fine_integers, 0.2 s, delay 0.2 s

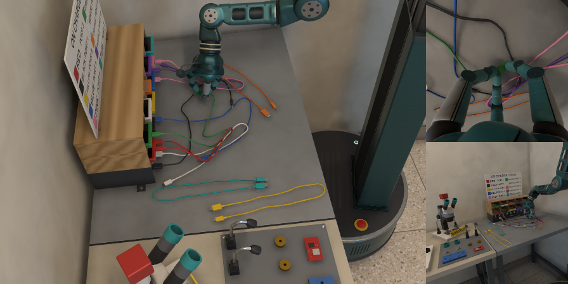R 474 94 36, 17 -3 -98, 15 -99 5, 14, tips 0 -9 153, 24 14 155, -9 5 153. Base. Camera 245 1081 1058, 13 -61 -78, -99 -14 -6
47383,9396,3553,30803,2461,2638,1448,0,-879,15303,2362,1363,15454,-915,528,15330,0,0,0

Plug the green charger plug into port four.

47377,9397,3552,30803,2460,2637,6,0,-593,15032,1600,886,15187,-168,59,14953,4,0,0
